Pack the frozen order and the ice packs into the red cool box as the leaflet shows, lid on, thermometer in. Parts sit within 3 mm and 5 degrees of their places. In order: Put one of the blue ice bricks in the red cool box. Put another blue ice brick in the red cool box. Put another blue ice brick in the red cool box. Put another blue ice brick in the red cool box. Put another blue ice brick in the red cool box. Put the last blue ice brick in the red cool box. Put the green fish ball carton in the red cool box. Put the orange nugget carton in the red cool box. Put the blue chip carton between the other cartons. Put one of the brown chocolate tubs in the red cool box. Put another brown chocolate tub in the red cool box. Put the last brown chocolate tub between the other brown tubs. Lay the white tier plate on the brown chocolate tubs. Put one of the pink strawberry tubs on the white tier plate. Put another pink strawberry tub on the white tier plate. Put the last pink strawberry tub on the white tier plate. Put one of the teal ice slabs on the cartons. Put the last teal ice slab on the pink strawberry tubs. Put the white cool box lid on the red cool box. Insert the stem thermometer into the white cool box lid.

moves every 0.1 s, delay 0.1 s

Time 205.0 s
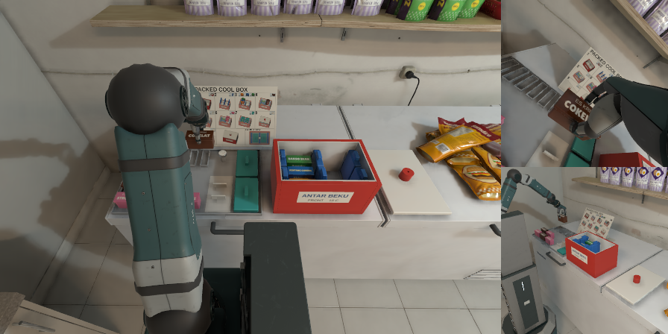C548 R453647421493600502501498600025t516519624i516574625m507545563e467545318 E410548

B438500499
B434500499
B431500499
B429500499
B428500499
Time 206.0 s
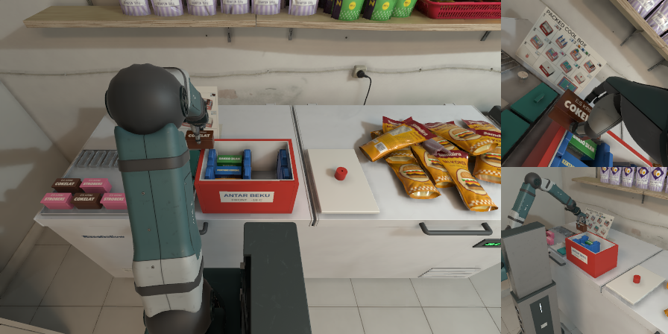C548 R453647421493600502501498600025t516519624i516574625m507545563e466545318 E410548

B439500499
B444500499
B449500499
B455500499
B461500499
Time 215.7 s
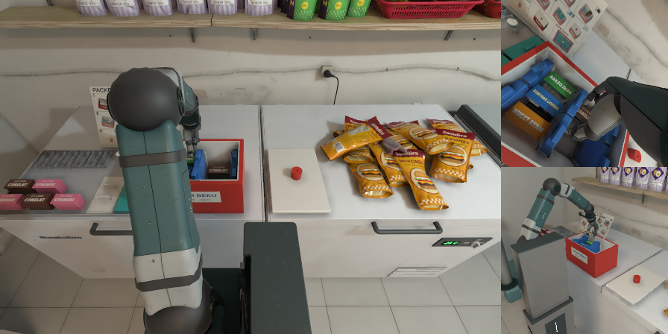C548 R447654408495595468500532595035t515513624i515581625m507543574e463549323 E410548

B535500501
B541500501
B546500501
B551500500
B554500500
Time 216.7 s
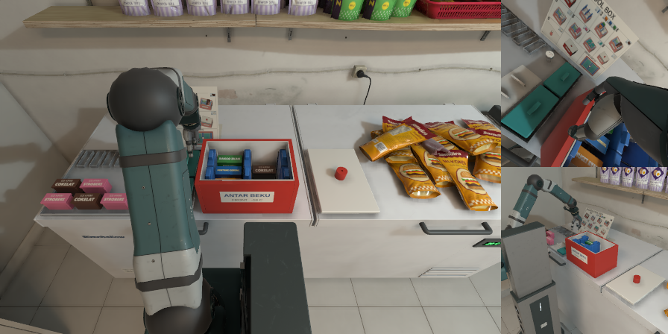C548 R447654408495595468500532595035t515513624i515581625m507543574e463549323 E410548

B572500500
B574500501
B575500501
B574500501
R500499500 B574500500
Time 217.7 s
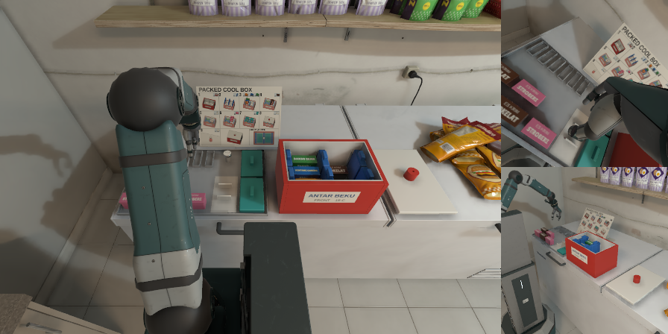C548 R447654408495595468500532595035t515513624i515581625m507543574e463549323 E410548

B561500500
B557500500
B552500501
B548500501
B543500500
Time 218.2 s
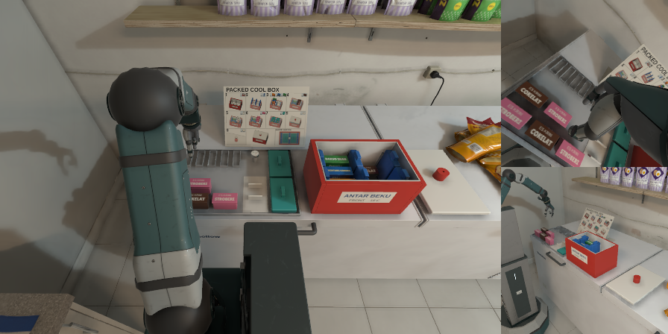C548 R447654408495595468500532595035t515513624i515581625m507543574e464549323 E410548

B537500500
B531500500
B526500500
B520500500
B514500500
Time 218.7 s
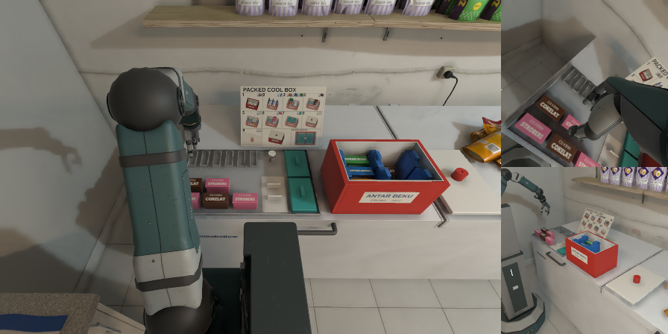C548 R447654408495595468500532595035t515513624i515581625m507543574e464549323 E410548

B508500500
hold
hold
hold
hold
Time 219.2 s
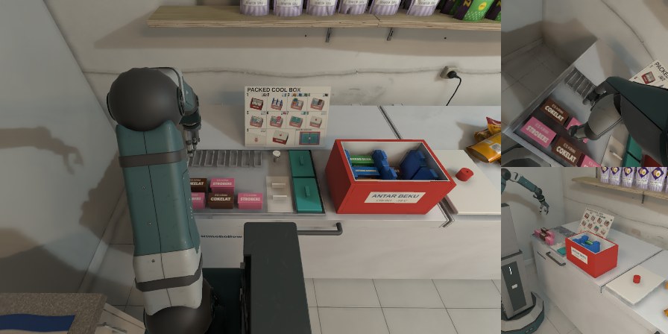C548 R447654408495595468500532595035t515513624i515581625m507543574e463549323 E410548

hold
R498508500t500495500i500505500
R496517500
R493529500500501501500
R491539499
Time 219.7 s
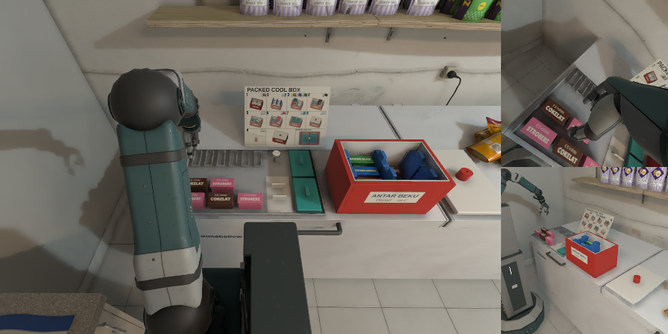C548 R446657408495595468500532595040t515510624i515585626m507543574e463550325 E410548

R490546499
R490548499
R492546500501501501500
R495542500
R497532499
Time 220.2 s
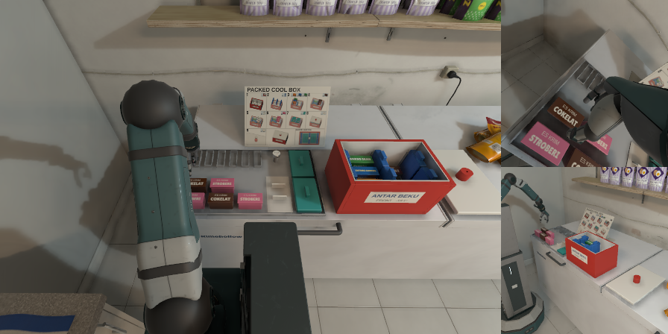C548 R441681408493594468501532595042t515508624i515586625m507543574e459560335 E410548

R498521499500500500500
R499510500
hold
hold
hold
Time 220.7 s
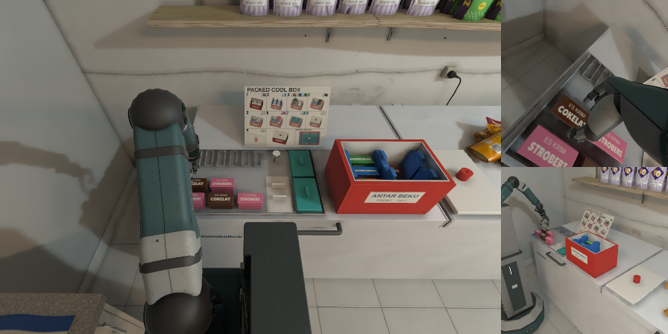C548 R440691408492594468501532595042t515508624i515586625m507543574e458566340 E410548

R500506500
R500512500
R500516500
R500517500
R500517500
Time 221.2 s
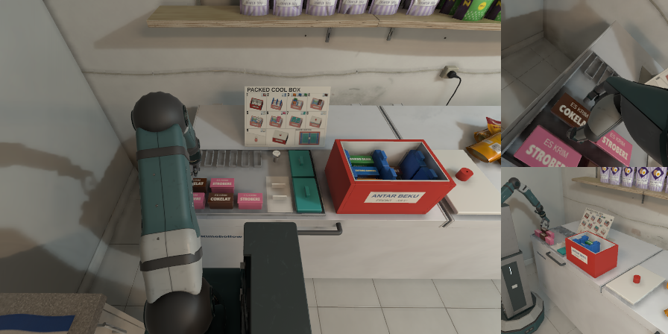C548 R440696408493594468501532595042t515508624i515586625m507543574e458569342 E410548

R500517500
R500516500
R500514500
R500508500
R500502500
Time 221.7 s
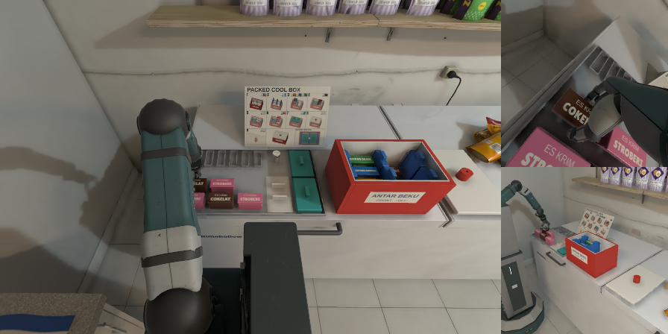C548 R440704408492594468501532595042t515508624i515586625m507543573e457575345 E410548

hold
hold
Rm499501502
R500501499
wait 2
R499503499t500506500i500495500m500500501
R499504499t500512500i500489500
Rt500512500i500488500
Rt500499500i500496500
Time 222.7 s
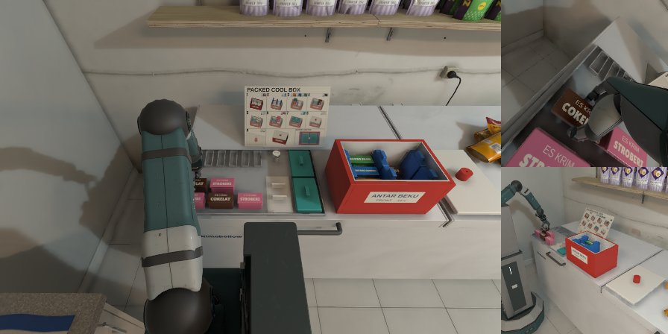C548 R441705409492595468501532595036t515512624i515581626m506543573e457575346 E410548

Rt501504500i501499500m501500500
Rt501512499i501493499m501500498
Rt501521497i502484497m500500497
Rt501521497m500500497
Rt502525496i502481496m500500497
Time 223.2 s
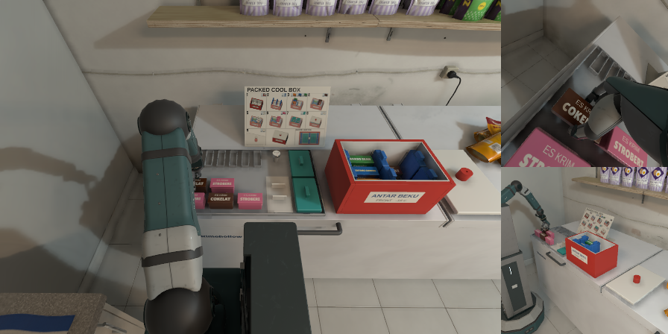C548 R441705409493595468501532595030t515514624i516573625m506544571e457575346 E410548

R499502499m500500497
R500495499m500500497
R500487499i502481495m500500497
R499475500t501521496i502479494m500500497
R499465499
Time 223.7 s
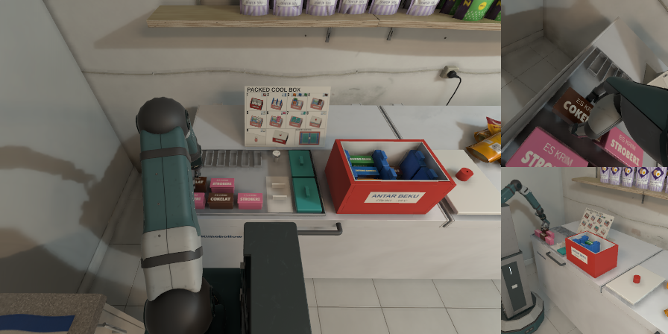C548 R441701408492594468501532595028t515517624i516575626m506544566e457574344 E410548

R499456498t501520496m500501497
R498451496
R495450492
R492450487500500501500
R490451483
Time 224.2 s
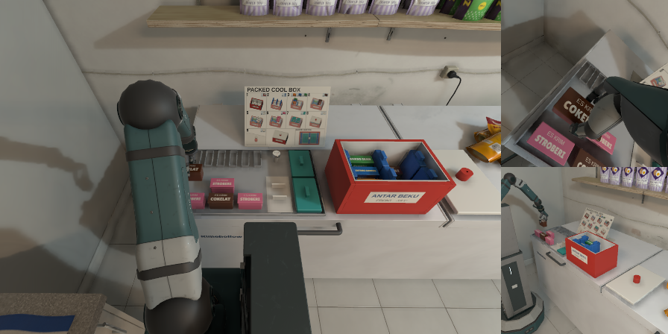C548 R439677405492595468501532595028t515517624i515575625m506545563e459559334 E410548

R489453482499500501500
R489456482
R490460484499500501500
R492469488
R495480492
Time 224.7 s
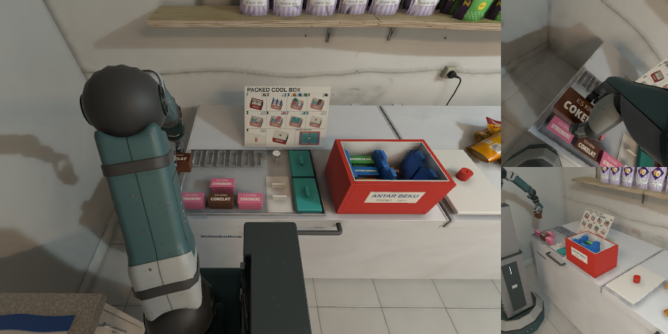C548 R434654397490594469500532595028t515517624i515575625m506545563e460545317 E410548

R497490496
hold
hold
hold
B499500500
B495500500
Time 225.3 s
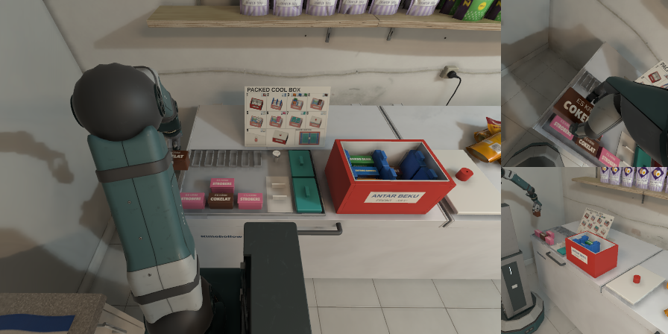C548 R433650395490594468500532595028t515517624i515575625m506545563e460543313 E410548

B490500500
B484500500
B478500500
B473500500
B468500500
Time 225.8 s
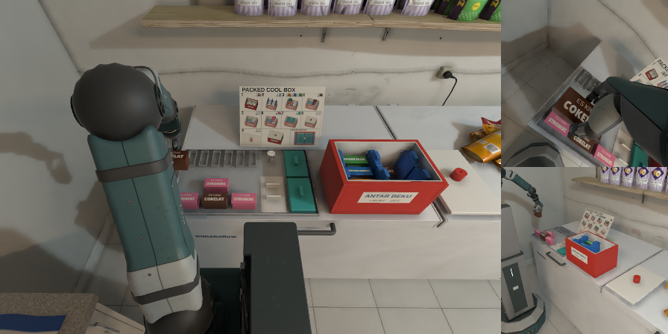C548 R433650395490594468500532595028t515517624i515575625m506545563e459543313 E410548

B463500500
B458500500
B453500500
B449500499
B445500499
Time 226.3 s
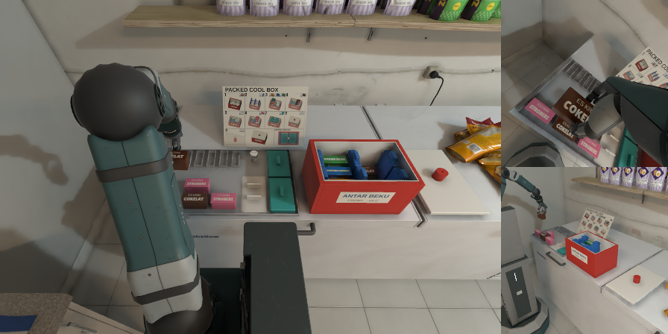C548 R433650395490594468500532595028t515517624i515575625m506545563e457543313 E410548

B441500500
Rt500519496i503478495 B438500500
B435500500
B432500500
B430500500
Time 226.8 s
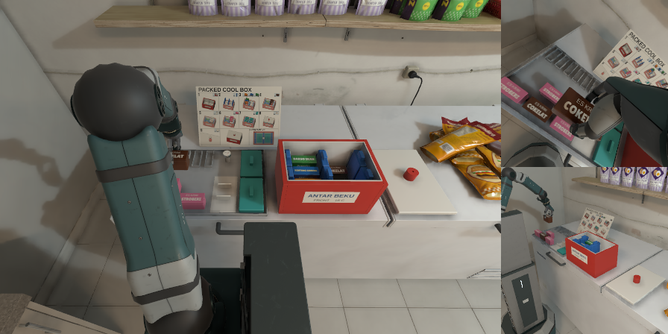C548 R433650395490594468500532595028t514517624i516575625m506545563e456543313 E410548

B429500499
B427500499
B426500500
B425500500
B425500500
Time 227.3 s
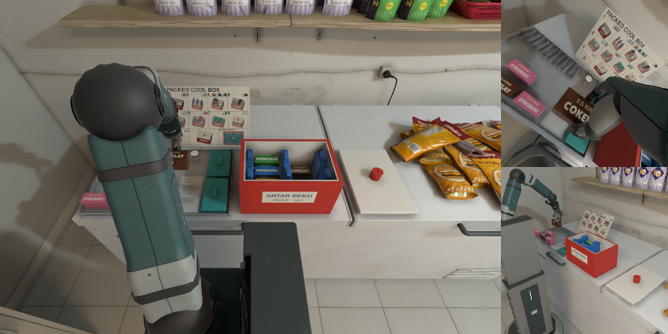C548 R433650395490594468500532595028t514517624i516575625m506545563e456543313 E410548

B425500499
Rt503519497 B426500499
B427500500
B429500500
B431500500
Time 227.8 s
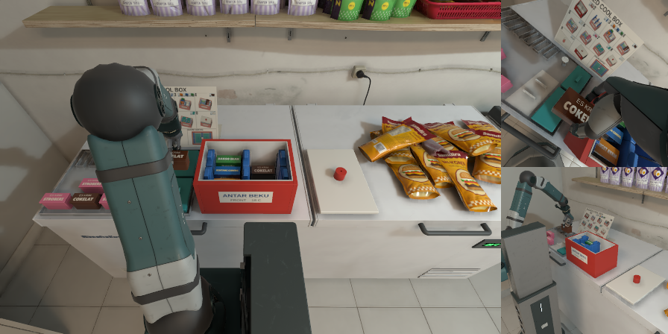C548 R433650395490594468500532595028t515517624i516575625m506545563e456543313 E410548

B433500500
B435500500
B438500499
B442500499
B446500500
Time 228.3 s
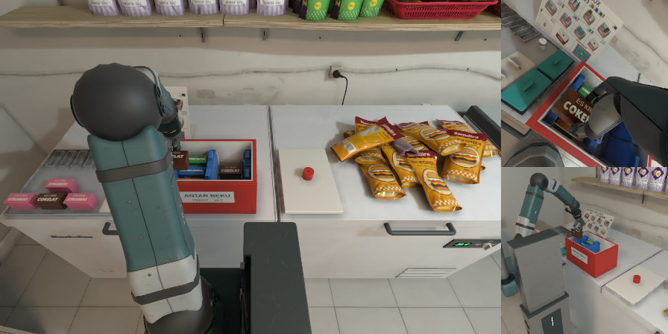C548 R433650395490594468500532595028t515517624i516575625m506545563e456543313 E410548

B450500500
B454500500
B459500500
B464500500
B469500500
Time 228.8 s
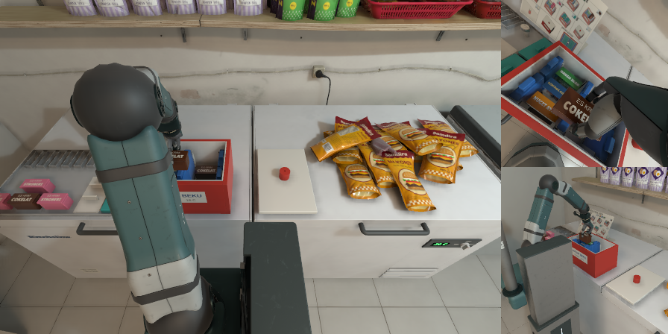C548 R433650395490594468500532595028t515517624i516575625m506545563e458543313 E410548

B474500500
B479500500
B484500500
B490500500
hold
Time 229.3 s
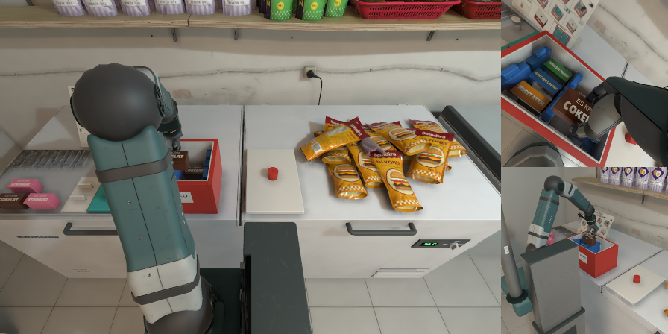C548 R433650395490594468500532595028t515517624i516575625m506545563e459543313 E410548

Rt503520496
hold
hold
hold
R507502499501500500500
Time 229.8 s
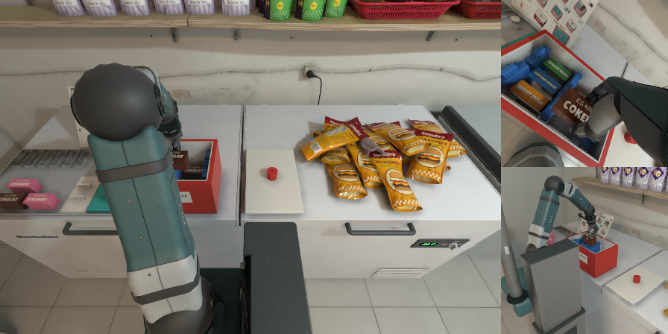C548 R433650395490594468500532595028t516517624i516575625m506545563e460543313 E410548

R512505498502501500500
R514510498
R513514499500501499500
R508515501
R503513501
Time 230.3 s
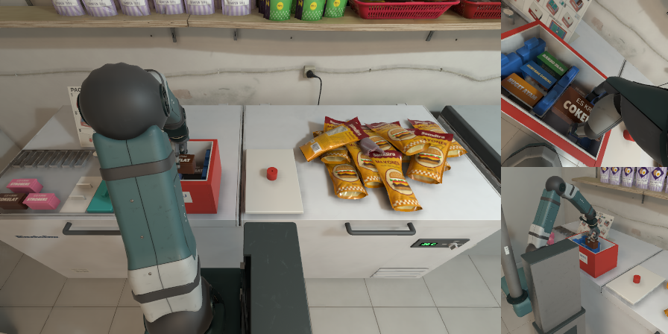C548 R438655395490595469502531595028t516517624i516575625m506545563e461543314 E410548

R501508500
hold
hold
hold
R500507500499500499500
R500516500498499499500
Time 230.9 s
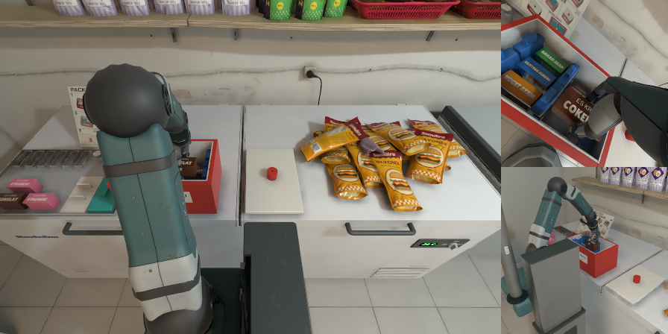C548 R439658395490595469502531595028t516517624i516575625m506545563e461544316 E410548

R499525501497499499500
R499532501497499499500
R500538501498499499500
R500541500498500499500
R500539499498500500500
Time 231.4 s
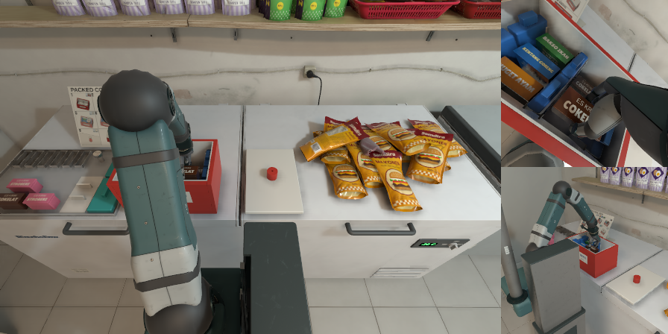C548 R439672395492593465500536593028t516517624i516575625m506545563e459551325 E410548

R500535497
R500530495500500500500
R500526495
R500520497
R500516498
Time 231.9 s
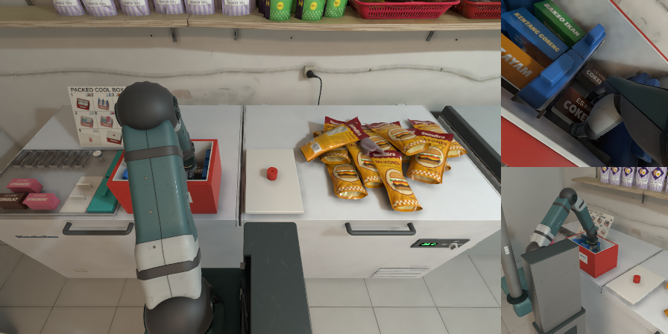C548 R439691393493592462501538593028t516517624i516575625m506545563e457561335 E410548

R500514499
R500513500
R500512500
R500510500
R500506500
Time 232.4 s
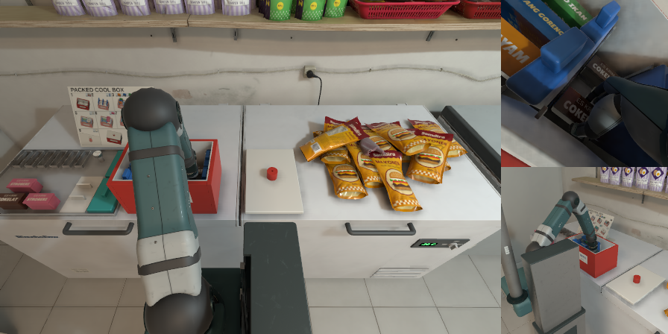C548 R439699393493592463501538593028t516517624i516575625m506545563e456566339 E410548

Rt501520496i502477494
hold
hold
R500500500500500500500
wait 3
Rt500512498i501487497
Rt500502500i500498500
Rt500498500i500502500
Rt500496500i500504500
Rt500494500i500507500m500499502
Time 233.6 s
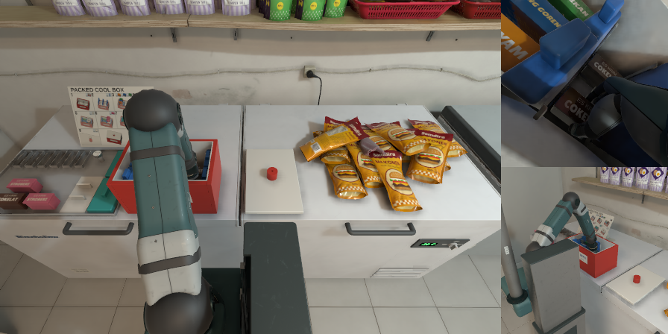C548 R439700393493593463500537593029t516516624i516575626m506545563e456566340 E410548

Rt500494500i500507500m500499506
Rt499495500i499505500
Ri499502500m500500506
R500498500m500500506
R500492499t499498500
